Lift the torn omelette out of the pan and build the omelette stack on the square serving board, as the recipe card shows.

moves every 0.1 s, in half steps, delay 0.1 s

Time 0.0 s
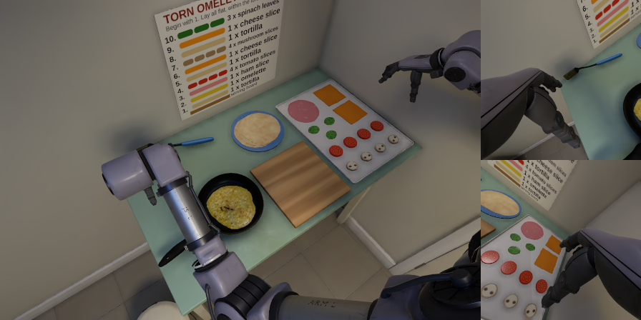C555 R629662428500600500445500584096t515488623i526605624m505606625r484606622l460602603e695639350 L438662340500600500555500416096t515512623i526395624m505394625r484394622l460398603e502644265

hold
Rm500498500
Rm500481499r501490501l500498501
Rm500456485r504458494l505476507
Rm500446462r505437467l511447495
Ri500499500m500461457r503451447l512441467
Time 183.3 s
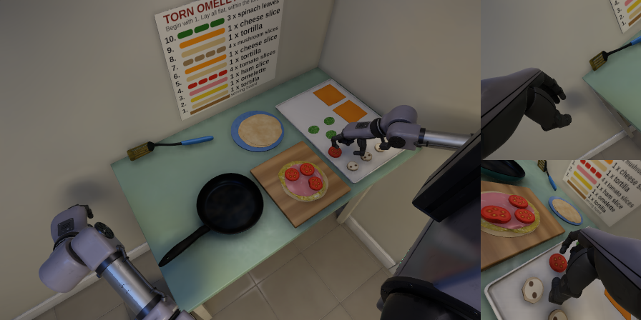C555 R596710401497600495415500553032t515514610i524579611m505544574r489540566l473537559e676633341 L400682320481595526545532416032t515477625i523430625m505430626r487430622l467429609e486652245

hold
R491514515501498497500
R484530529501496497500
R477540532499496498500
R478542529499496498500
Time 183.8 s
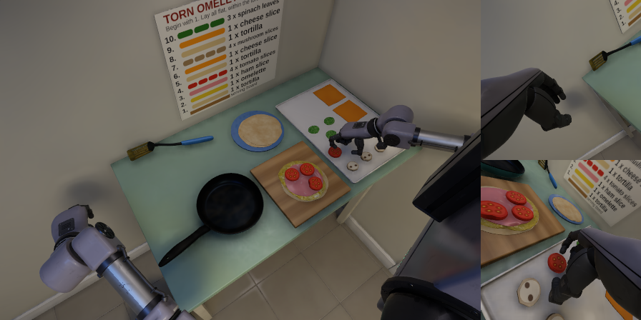C555 R594713404498600495414501551032t515514610i524579611m505544574r489540566l473537559e671638341 L400682320481595526545532416032t515477625i523430625m505430626r487430622l467429609e486652245

R484536520
R492528508
R498520501
R500514500
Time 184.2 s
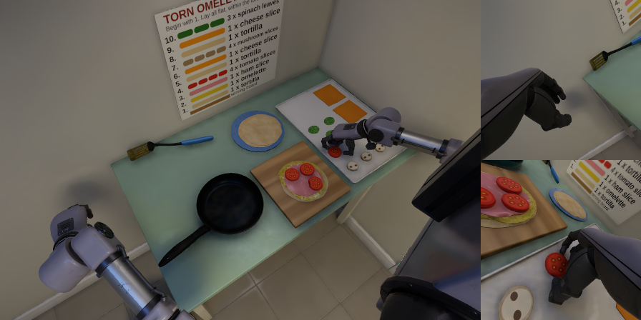C555 R591721408499600495413502550032t515514610i524579611m505544574r489540566l473537559e662647340 L400682320481595526545532416032t515477625i523430625m505430626r487430622l467429609e486652245

R500508500i500501501
hold
Ri500502502
Ri500503502
Rt500502499i500501500
R504510498t500503500i500499500m500500499r500500499
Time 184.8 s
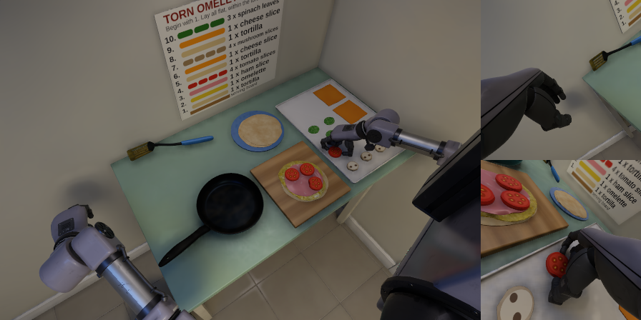C555 R590722408499600495413501550032t515514610i524577611m505544574r489540566l473537559e661648340 L400682320481595526545532416032t515477625i523430625m505430626r487430622l467429609e486652245

Rt501506499i500496499m500500497r500500497l500500498
Rt500506499i499494499
Rt500504499i500496499m500500497r500500497l500500497
Rt500504499m500500497r500500497
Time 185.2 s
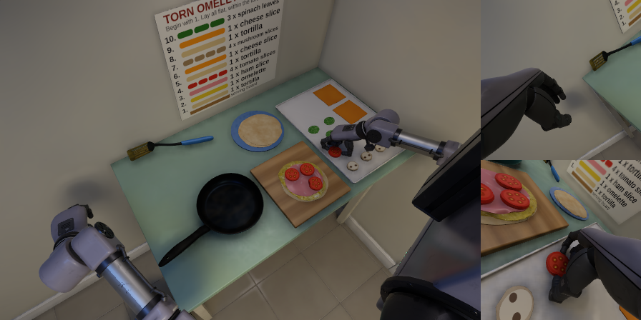C555 R590722408499600495413501550028t516517609i524575609m505544572r489540564l473537558e661648340 L400682320481595526545532416032t515477625i523430625m505430626r487430622l467429609e486652245

Rt500503500m500500497l500500498
Rt500502500r500501499l500501499
Ri500499501
Rm500500501r500500501l500500501
Rt500501500m500500502r500500502
Rm500500503r500500502l500500502
R503502497r500500502
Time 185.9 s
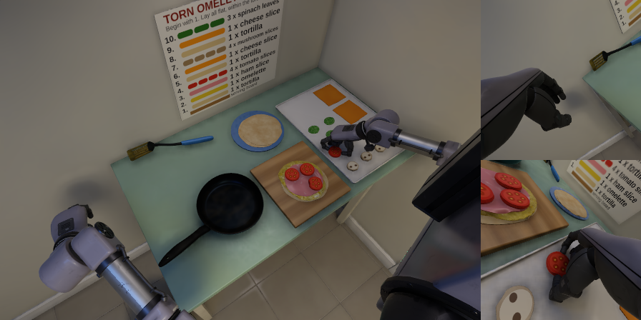C555 R590722408499600495413501550027t516517608i523575609m505544570r489541562l473538556e661648340 L400682320481595526545532416032t515477625i523430625m505430626r487430622l467429609e486652245

R503498497m500500502
R501492497r500500501l500500501
R498486496m500500501r500500501
R492476492500498500500
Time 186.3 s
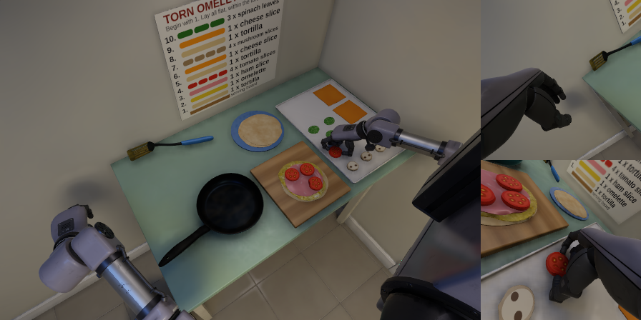C555 R591721408499600495413502550028t515517608i524575610m505544572r489541564l473538558e661647340 L400682320481595526545532416032t515477625i523430625m505430626r487430622l467429609e486652245

R487468484m500500501
R469466468500494500500
R452470449500490500500
R440480434500488500500l500500501
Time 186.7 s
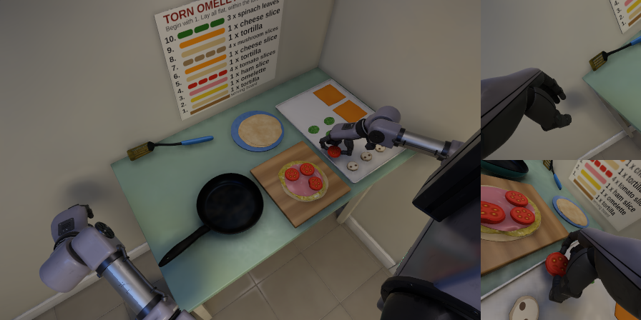C555 R586715403499600495412502547028t515517608i523575610m505544573r489541564l473538558e663647339 L400682320481595526545532416032t515477625i523430625m505430626r487430622l467429609e486652245

R432490427498488501500
R429498426498488501500
R429500426500486500500
R429500426500486500500
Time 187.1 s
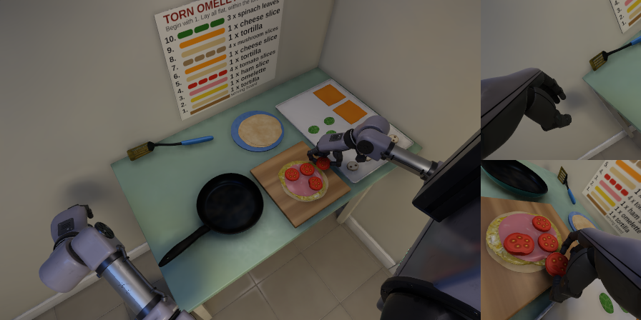C555 R572713387500600495408502539028t515517608i523575610m505544573r489541564l473538559e652656325 L400682320481595526545532416032t515477625i523430625m505430626r487430622l467429609e486652245

R431502425498486501500
R431504425498486501500
R433506429500488500500
R449512448500490500500
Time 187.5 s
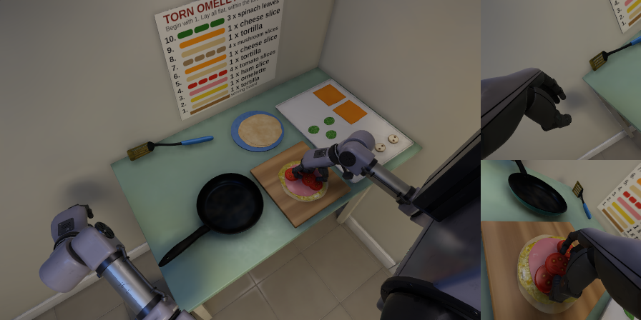C555 R557714371500600495404501529027t515517608i523575610m505544573r489541564l473538559e631664307 L400682320481595526545532416032t515477625i523430625m505430626r487430622l467429609e486652245

R469518468
R487514486t500498500i500503500m500500501r500499502
hold
Rt500497501r500500501
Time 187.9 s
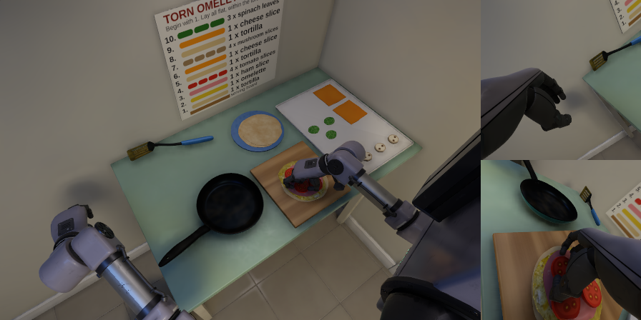C555 R551716365500600495403501526028t515517608i524576610m505544574r489540566l473538559e620664298 L400682320481595526545532416032t515477625i523430625m505430626r487430622l467429609e486652245

hold
R500500500
hold
hold
